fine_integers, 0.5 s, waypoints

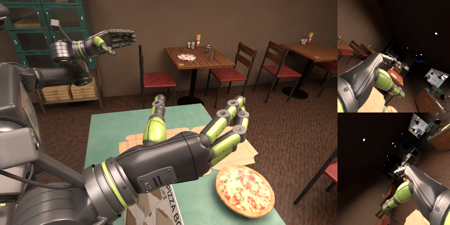R 347 -466 593, 80 58 16, 55 -81 19, 96, tips 15 -12 123, 21 106 124, 4 106 125, -13 107 122, -28 104 102. L 426 12 548, 52 -85 -3, -81 -48 -33, 96, tips 15 12 123, 21 -106 124, 4 -106 125, -13 -107 122, -28 -104 102. Base. Camera 181 -634 742, 47 66 -58, 83 -55 4
34730,-46590,59309,-16950,-7382,-21200,9600,1494,-1202,12307,2112,10563,12425,394,10631,12533,-1255,10666,12163,-2815,10435,10224,42602,1154,54801,15294,-12400,18035,9600,1504,1197,12309,2112,-10564,12424,397,-10617,12530,-1256,-10691,12154,-2814,-10436,10222,0,0,0

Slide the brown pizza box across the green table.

34761,-46559,59315,-16952,-7395,-21205,9600,1492,-1200,12307,2112,10562,12425,393,10631,12533,-1256,10666,12164,-2816,10434,10224,48392,5410,44484,18442,-20166,15044,9600,1501,1195,12310,2112,-10562,12425,397,-10616,12531,-1257,-10692,12153,-2814,-10436,10223,1,0,0
